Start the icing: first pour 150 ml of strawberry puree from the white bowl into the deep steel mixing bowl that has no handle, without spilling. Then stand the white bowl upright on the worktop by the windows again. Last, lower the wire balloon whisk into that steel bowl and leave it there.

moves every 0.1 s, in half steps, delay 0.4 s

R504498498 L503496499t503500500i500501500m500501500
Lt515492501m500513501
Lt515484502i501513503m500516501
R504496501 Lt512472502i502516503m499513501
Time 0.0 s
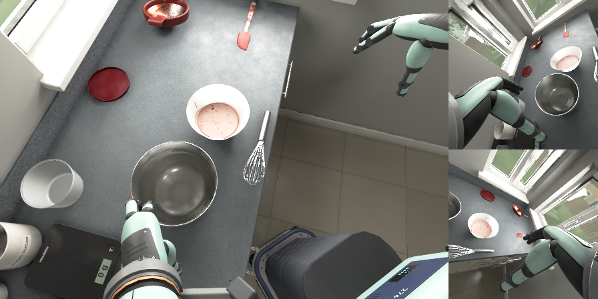C569 R565579316500600500449500586080t513490603i518589604m503590605e645569297 L480592252500600500551500414080t513510603i518411604m503410605e484602182

Lt507473500i503516502m499515498
L506496499t505473498i501516501m500515498
Lt505478496i500516499m501515497
Lt505485497i499515499m501514496
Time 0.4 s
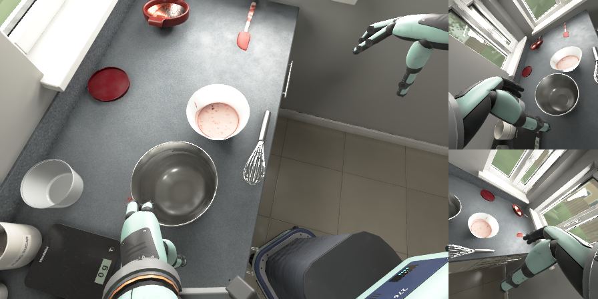C569 R565579316500600500449500586080t513490603i518589604m503590605e645569297 L480592252500600500551500414067t526500605i518418606m503423606e484601182

Lt505492497i498515497m501514495
Lt505497498i498515496m500513494
Lt505499498i498514495m500512493
Lt505499498i499514494m500512492
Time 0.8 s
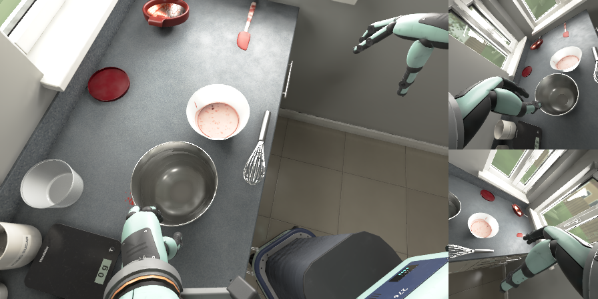C569 R565579316500600500449500586080t513490603i518589604m503590605e645569297 L480592252500600500551500414017t533469603i520439607m503440604e484601182

Lt505500498i499511494m501511491
Lt505500499i499508495m500510491
Lt505500499i499505496m500509490
Lt505500498i500503496m500506491
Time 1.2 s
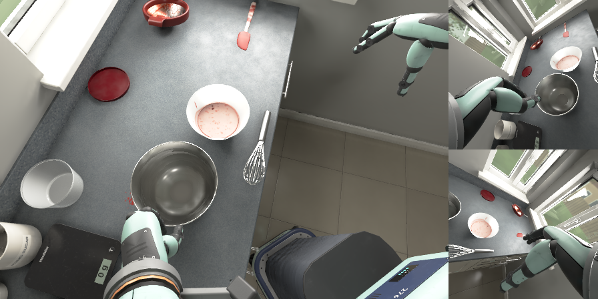C569 R565579316500600500449500586080t513490603i518589604m503590605e645569297 L480592252500600500551500414000t539464601i518457602m504457596e484601182

L507494497t504499498i500502496m500504493
Lt504499498i500502497
Lt503499499i500502496
Li500503496
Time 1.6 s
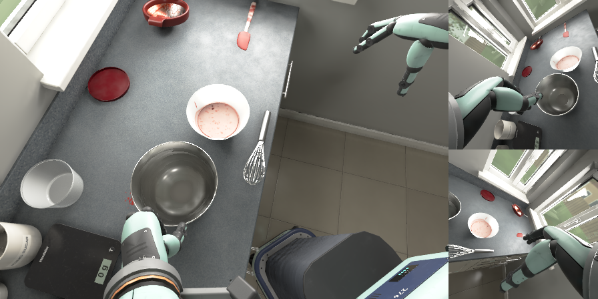C569 R565579316500600500449500586080t513490603i518589604m503590605e645569297 L480592252500600500551500414000t545464599i517467596m504469584e484601182

Li500502496
L504496501t501500500i500502496
L507498507501500503500t501500499i500501496
L511504517t501500499i500501496
L517512533501500506500t501500499i500501496
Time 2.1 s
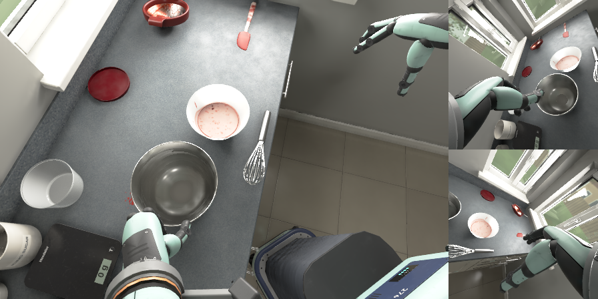C569 R565579316500600500449500586080t513490603i518589604m503590605e645569297 L480591251500600500551500414000t550463597i517471590m504472579e484601182

L525520553502500511500i500501496
L532528571503498514500t501500500i500501496
L537532582503498517500t501500500
L540536589505500518500
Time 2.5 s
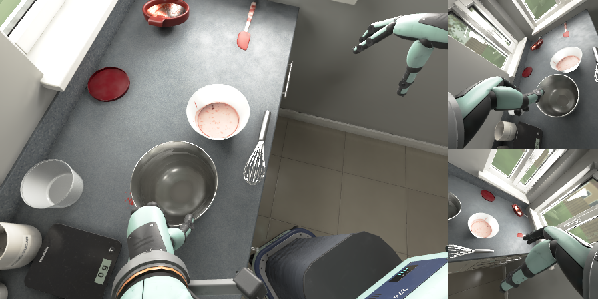C569 R565579316500600500449500586080t513490603i518589604m503590605e645569297 L481593254499600500551501414000t551463596i517473584m504472579e484601183

L540538591505500518500t501500499
L539540590503498517500
L540538589505498518500t501500499e509524588
L540538589505496518500
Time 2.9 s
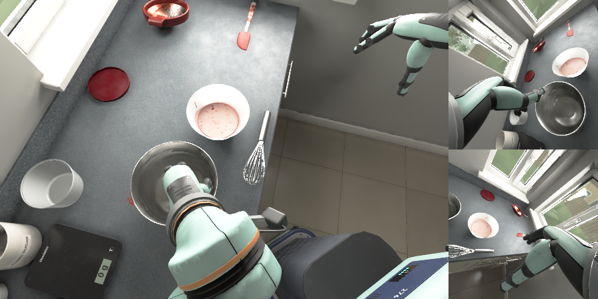C569 R565579316500600500449500586080t513490603i518589604m503590605e645569297 L488600271487599502552508415000t552463596i517474580m504472579e483603194

L539540590505496518500
L540540589505498518500
L540542589505498518500
L537542589505496518500
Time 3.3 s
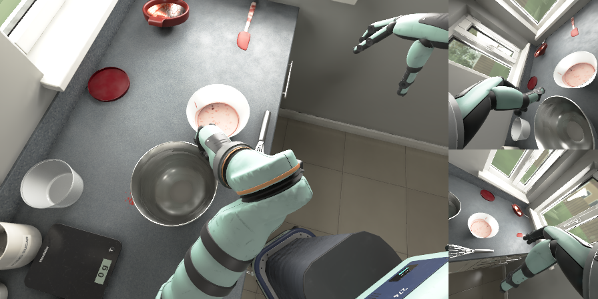C569 R565579316500600500449500586080t513490603i518589604m503590605e645568297 L495609292474597504551517416000t553463595i517474580m504472579e484606212

L537542589505496518500
L538544587505496518500
L536546586503496517500
L534546587503496517500
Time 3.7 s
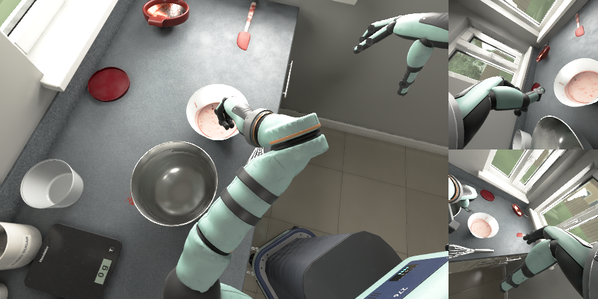C569 R566579316500600500449500586080t513490603i518589604m503590605e645568297 L503619312462592506551526418000t554463595i517474580m504472579e491610231

L535546585506494516500
L535548585506494516500
L533552581505496518500
L527548568505496515500
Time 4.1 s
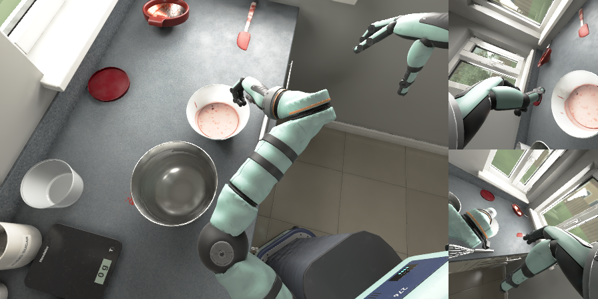C569 R566579316500600500449500586080t513490603i518589604m503590605e645568297 L511629332450586506550534420000t554463595i517474580m504472579e503616248

L521544555503496509500
L513534535503498507500
L505520515
L499510502
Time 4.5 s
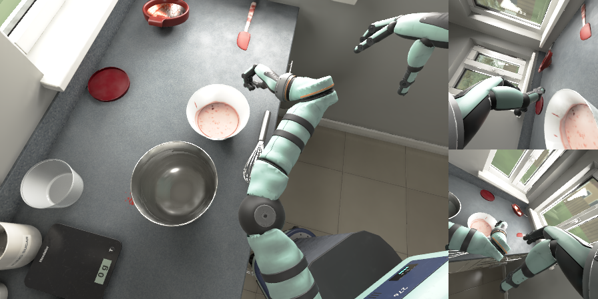C569 R566579316500600500449500586080t513490603i518589604m503590605e645568297 L518641351440579506548543424000t554463595i517474580m504472579e522622261

hold
R498498496 L496498495502500501500
L499496494
L501496496
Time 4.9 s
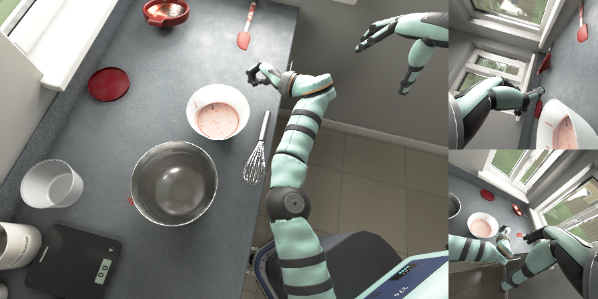C569 R566579317500600500449500586080t513490603i518589604m503590605e645568297 L521648359436577506548546425000t554463595i517474580m504472579e536626267

hold
L499502494
L496510495
L494526494
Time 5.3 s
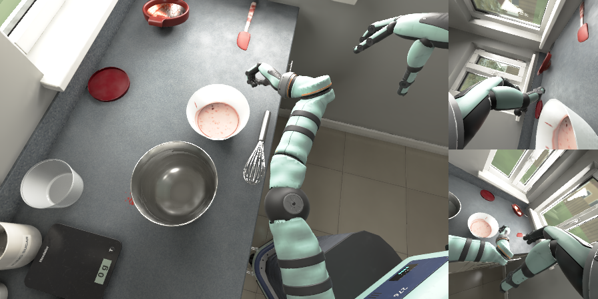C569 R566579316500600500449500586080t513490603i518589604m503590605e645568297 L521648359436576507548547425000t554463595i517474580m504472579e536626267

L493540493
L487554491
L482564491
L483566489e489530495
L484564487
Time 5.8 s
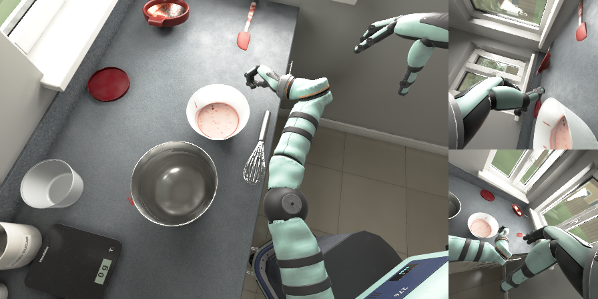C569 R566579316500600500449500586080t513490603i518589604m503590605e645568297 L520651358436576507548547425000t554463595i517474580m504472579e535628267

L486552488
L489538491
L492526490i499500500
L496520492
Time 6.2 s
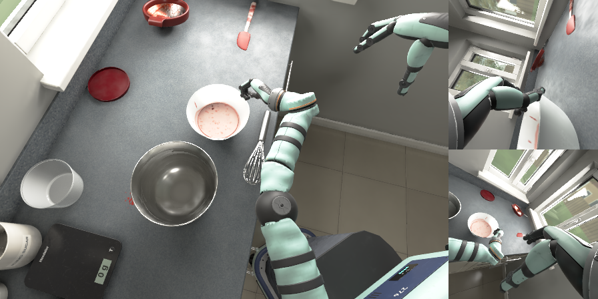C569 R566579316500600500449500586080t513490603i518589604m503590605e645569297 L517666357436576507548547425000t554463595i517474580m504472579e532635266

L499512494
L501506496
hold
L501500498
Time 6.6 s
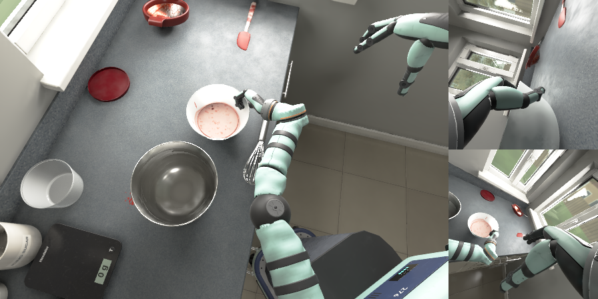C569 R566579316500600500449500586080t513490603i518589604m503590605e645568297 L514675356436576507548547425000t554463595i516474580m504472579e530640265

Li501500500
hold
hold
hold
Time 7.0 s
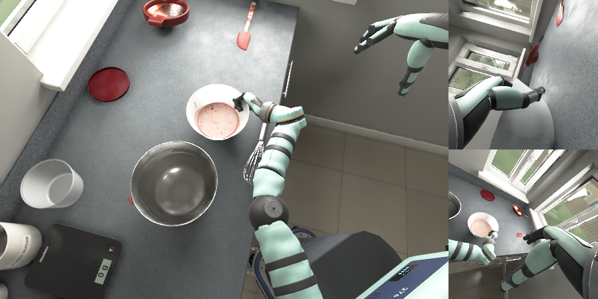C569 R566579316500600500449500586080t513490603i518589604m503590605e645569297 L514677355436576507548547426000t554463595i516474580m504472579e529641264

hold
Lt492497503i500501500
Lt483496505
Lt483497504i499502499
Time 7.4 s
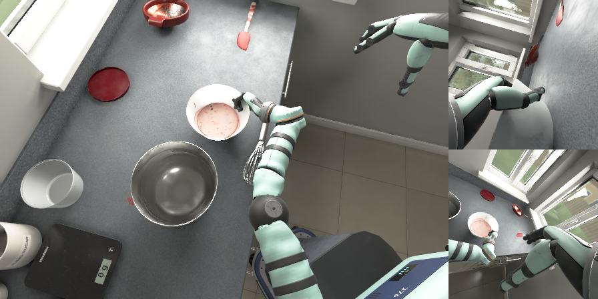C569 R566579316500600500449500586080t513490603i518589604m503590605e645569297 L513678355436577507548546425000t554463595i517473580m504472579e529641264

Lt484498503
Lt484499502i498502499
Lt481499501i499501498
Lt481501502
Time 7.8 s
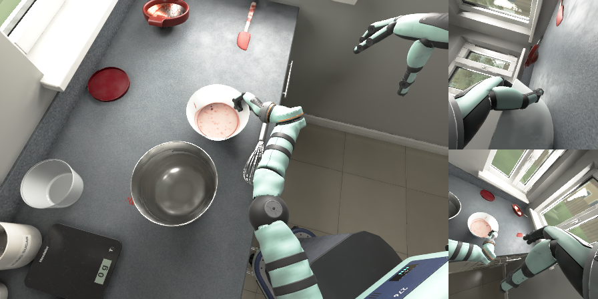C569 R566579316500600500449500586080t513490603i518589604m503590605e645569297 L513678355436577507548546425000t546461598i517474580m504472579e529641264

Lt481502502i502501497
Li502500496
Li502500497
Lt481499501i502500497
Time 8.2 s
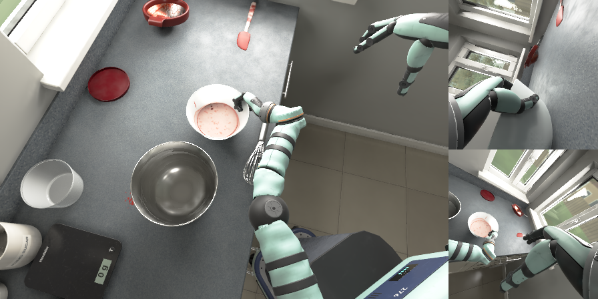C569 R566579316500600500449500586080t513490603i518589604m503590605e645569297 L514678356436577507548547426000t535461600i515474581m504472579e529641264

hold
L502496497
L502490497
L501482498
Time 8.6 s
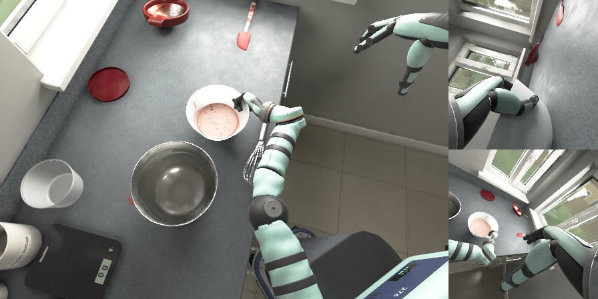C569 R566579316500600500449500586080t513490603i518589604m503590605e645569297 L513678356436577507548547426000t535462600i516473581m504472579e529641264

L499468497
L501456496
L502460494
L503470492
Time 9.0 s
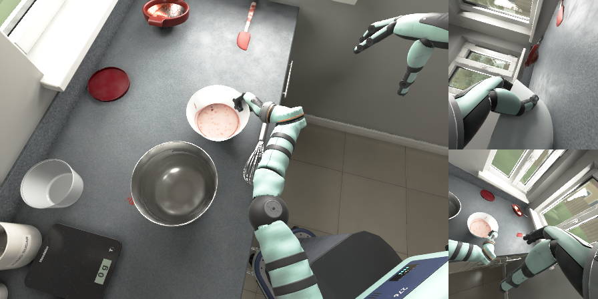C569 R566579316500600500449500586080t513490603i518589604m503590605e645569297 L514677355436577507548547426000t535462599i516473581m504472579e529641264

L504476493
hold
hold
hold
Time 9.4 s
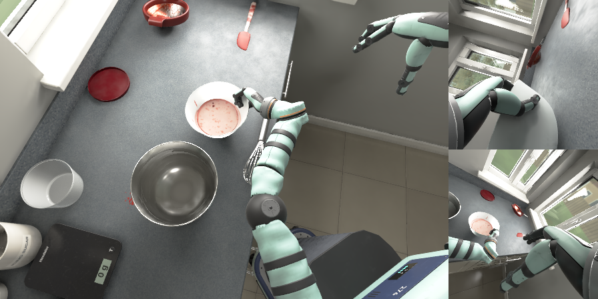C569 R566579317500600500449500586080t513490603i518589604m503590605e645568297 L513671356437577507548546426000t537464599i517473581m504472579e528638264

hold
L502492494
L499492490
hold
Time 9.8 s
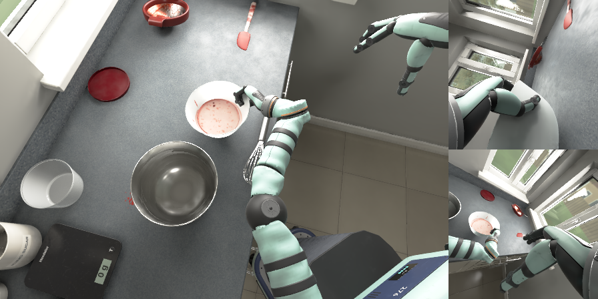C569 R566579316500600500449500586080t513490603i518589604m503590605e645568297 L514669356437577507548546426000t537465599i517473581m504472579e527637264

hold
hold
L503490495
L502482494
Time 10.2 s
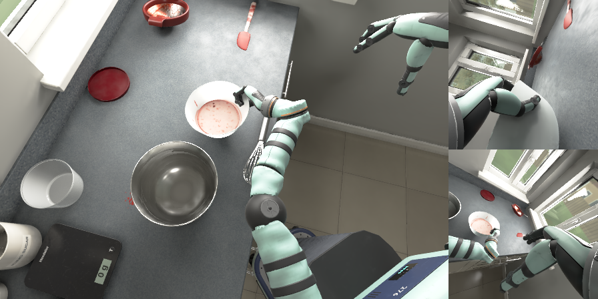C569 R566579317500600500449500586080t513490603i518589604m503590605e645568297 L513669355437577507548546426000t537465599i517473581m504472579e527638264

L502470494
L502452494e503474502
L501434491498500506500e500466500
L498416489501500510500e495464497
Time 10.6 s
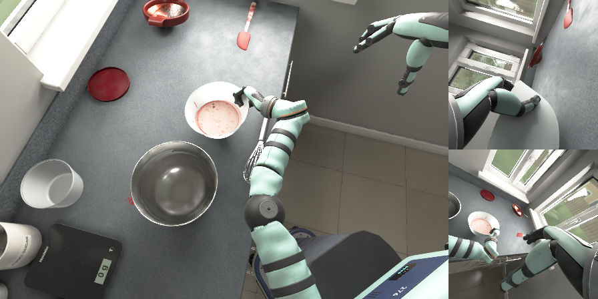C569 R566579317500600500449500586080t513490603i518589604m503590605e645568297 L513669355437577507548546426000t537465599i517473581m504472579e526638264

L495408485504498512500e493462496
L491408477507496512500e485464490
L486412467509496511500e474468488
L478420454510494507500e459474475
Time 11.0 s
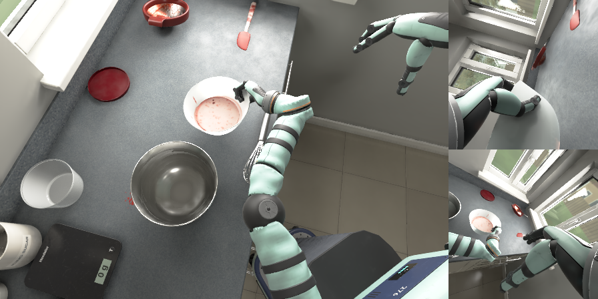C569 R566579317500600500449500586080t513490603i518589604m503590605e645568297 L513661355436577507548547426000t537465599i517473581m504472579e525633263

L472430441509492501500e452480471
L468448429509490497500e445492464
L464464421513488492500e441500459
L460476419515488488500e440508453
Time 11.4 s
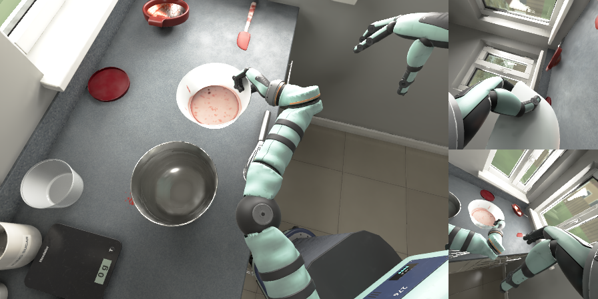C569 R566579317500600500449500586080t513490603i518589604m503590605e645568297 L510642351431572511546554430000t537466600i517472581m504472579e520625261

L460482419516488487500e440514446
L462486420517488485500e445514445
L463488425519490486500e451514444
L470490440519492486500e461512450
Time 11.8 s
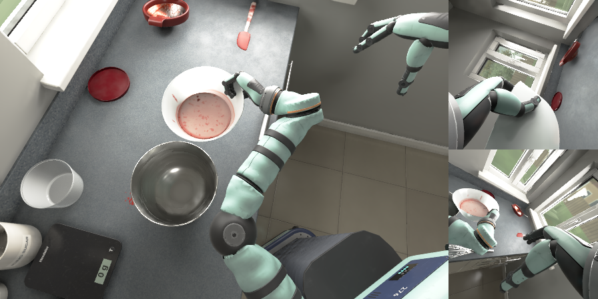C569 R566579316500600500449500586080t513490603i518589604m503590605e645568297 L503631337434574514553559439000t536466600i517472581m504472579e506622252

L479490455516494487500e472508462
L489492473510496492500e484506477
L497492486505498496500e492502487
L502494494e498500496
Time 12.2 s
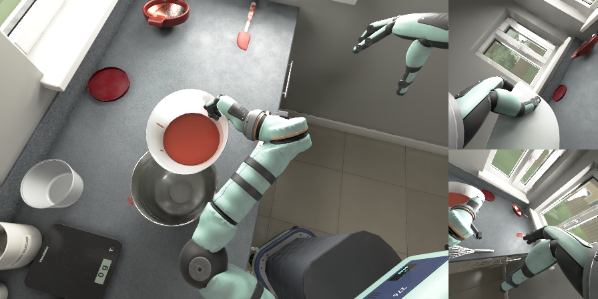C569 R565579316500600500449500586080t513490603i518589604m503590605e645568297 L494629320442579521564560452000t536466600i517472581m504472579e493625239

hold
hold
hold
hold
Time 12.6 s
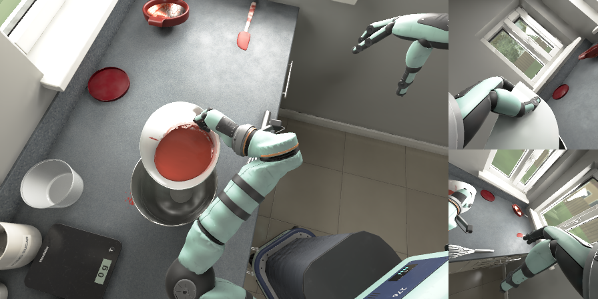C569 R565579316500600500449500586080t513490603i518589604m503590605e645568297 L490628314449581528570559460000t536466600i517472581m504472579e488627233

hold
L507492497
L507492500
hold
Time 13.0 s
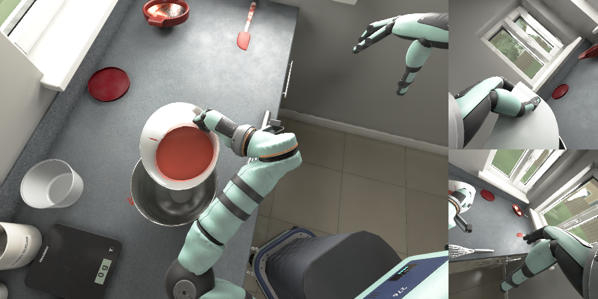C569 R565579316500600500449500586080t513490603i518589604m503590605e645568297 L490629314449581528570558460000t536466600i517472581m504472579e488627232

hold
hold
L505492496
hold
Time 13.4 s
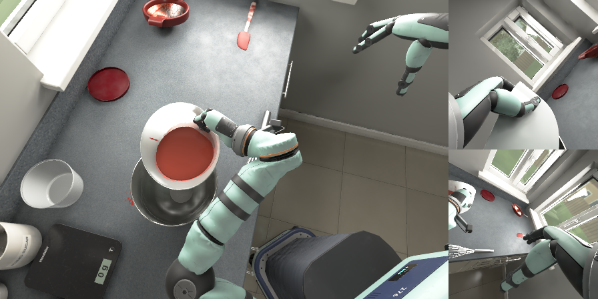C569 R565579316500600500449500586080t513490603i518589604m503590605e645568297 L490629314449581528571558460000t536466600i517472581m504472579e489627233

hold
hold
hold
hold
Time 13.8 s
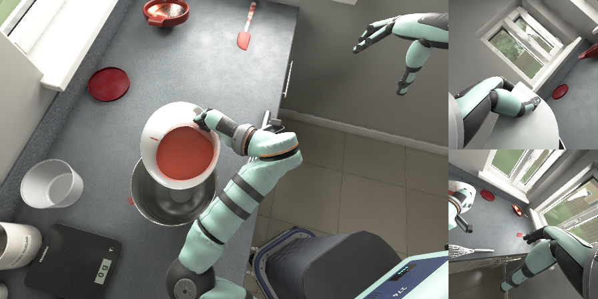C569 R565579316500600500449500586080t513490603i518589604m503590605e645568297 L490629314449581528571558460000t536466600i517472581m504472579e489627233

hold
L503494495502500501500
L503494492505500496500
L500494488509500494500
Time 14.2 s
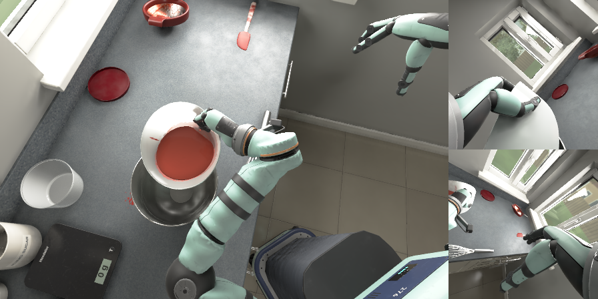C569 R565579316500600500449500586080t513490603i518589604m503590605e645568297 L490629314449581528571558460000t536466600i517472581m504472579e489627233

L499492487513500492500
L499490487513500492500
L498486489512500493500
L498486489509500494500
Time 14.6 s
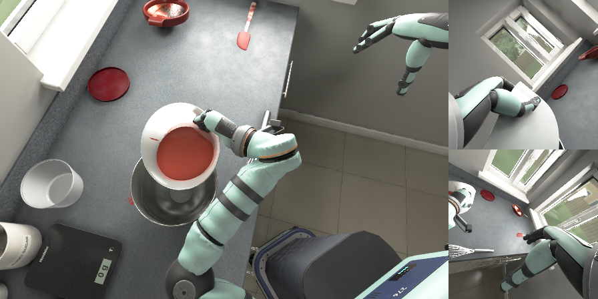C569 R565579316500600500449500586080t513490603i518589604m503590605e645568297 L490629314450582530572558461000t536466600i517472581m504472579e488627232

L498486489508500496500
L499486490507500497500
L501486491507500497500
L499488490508500496500
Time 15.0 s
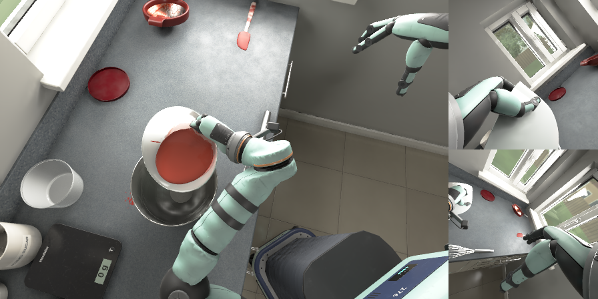C569 R565579316500600500449500586080t513490603i518589604m503590605e645568297 L489628312457581539576556467000t536466600i517472581m504472579e486629228

L499488487508500496500
L500486488507500497500
L499484490505500496500
L499484490506500494500
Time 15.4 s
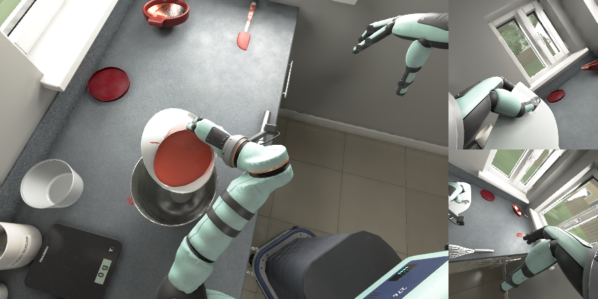C569 R565579316500600500449500586080t513490603i518589604m503590605e645568297 L488627311461581544579554471000t535466600i517472581m504472579e485629225

L499482490508500496500e494494487
L498482489507500497500e494496487
L499482490504500498500e495500489
L501486491504500498500e497498493
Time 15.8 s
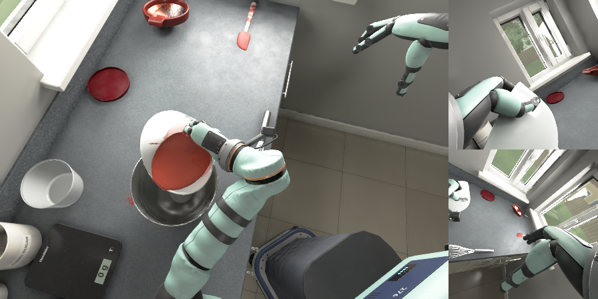C569 R565579316500600500449500586080t513490603i518589604m503590605e645568297 L487626309465579550581552474000t535466600i517472581m504472579e483629223

L503488492e497498493
L503490495500500500500
hold
hold
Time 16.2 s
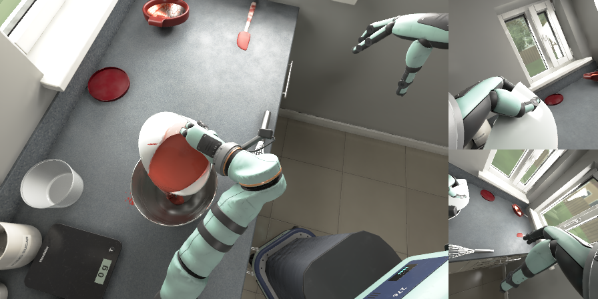C569 R565579316500600500449500586080t513490603i518589604m503590605e645569297 L485624308468578554584550477000t535466600i517472581m504472579e482629220

hold
hold
hold
hold
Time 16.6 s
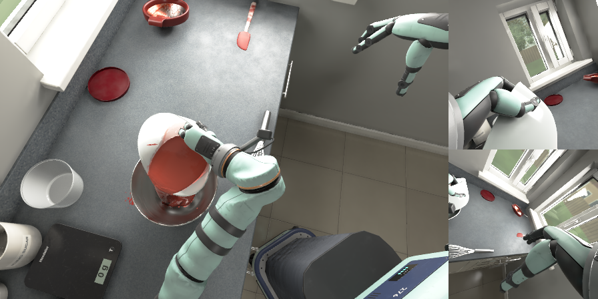C569 R565579316500600500449500586080t513490603i518589604m503590605e645568297 L485623307470577556585549478000t535466600i517472581m504472579e482628219

hold
hold
hold
hold
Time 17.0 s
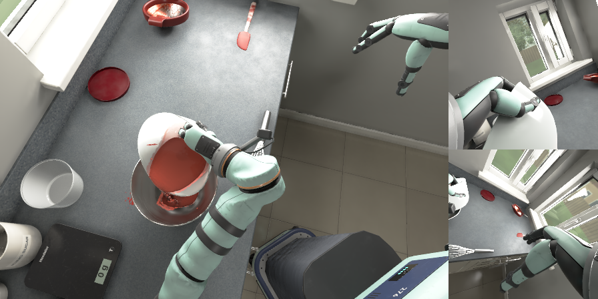C569 R565579316500600500449500586080t513490603i518589604m503590605e645568297 L485623307470577556584549478000t535466600i517472581m504472579e482628219

L503490495502500501500
L503488495503500499500
L503490495
hold
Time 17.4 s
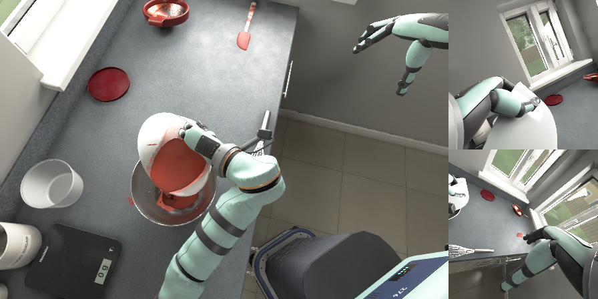C569 R565579316500600500449500586080t513490603i518589604m503590605e645568297 L485623307470577556584549478000t535466600i517472581m504472579e482628219

hold
hold
hold
hold
